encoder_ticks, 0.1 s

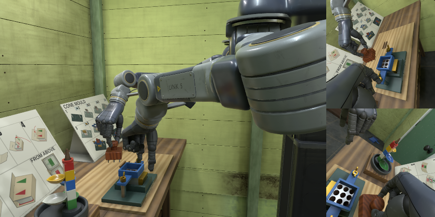R joints 21 71 -82 77 87 -60 -31, 506 34 170, 0 -1 -100, 17 99 0, 12, tips 15 27 124, 15 65 125, 6 44 66, -10 40 59, -21 40 53. L joints 85 81 -108 128 75 -45 -6, 347 183 175, 0 0 -100, -64 77 0, 39, tips 15 -9 124, 15 -84 125, 6 -43 74, -10 -40 66, -21 -39 59. Torso joints 660. Base. Camera 166 764 427, 21 -96 -18, -98 -22 -1
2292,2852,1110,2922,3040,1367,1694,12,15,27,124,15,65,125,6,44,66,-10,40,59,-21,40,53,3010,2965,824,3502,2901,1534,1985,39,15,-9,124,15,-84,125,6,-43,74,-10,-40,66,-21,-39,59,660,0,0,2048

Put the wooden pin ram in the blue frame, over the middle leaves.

2321,2854,1062,3051,2915,1410,1938,0,17,49,117,19,45,118,6,45,63,-10,41,58,-21,41,51,3009,2966,826,3502,2903,1534,1985,39,15,-9,124,15,-84,125,6,-43,75,-10,-40,66,-21,-39,59,659,0,0,2048
